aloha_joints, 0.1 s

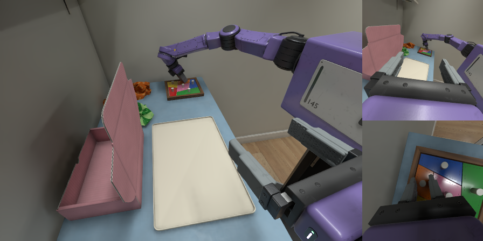R joints 100 76 60 55 43 122 100, 354 -706 36, -48 -14 -87, -28 96 0, 32. L joints 144 68 39 117 32 -55 101, 447 107 334, 5 -100 -8, -100 -5 5, 94. Torso joints 680. Base. Camera 602 233 516, -17 -74 -65, -96 27 -6
[2.515, 1.179, 0.679, 2.049, 0.560, -0.957, 1.765, 1.00, 1.746, 1.324, 1.043, 0.958, 0.757, 2.123, 1.737, 0.34, 0.680, 0.000, 0.000, 0.000]

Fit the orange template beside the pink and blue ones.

[2.516, 1.179, 0.679, 2.049, 0.560, -0.957, 1.765, 1.00, 1.796, 1.333, 1.030, 0.970, 0.710, 2.175, 1.701, 0.41, 0.680, 0.000, 0.000, 0.000]
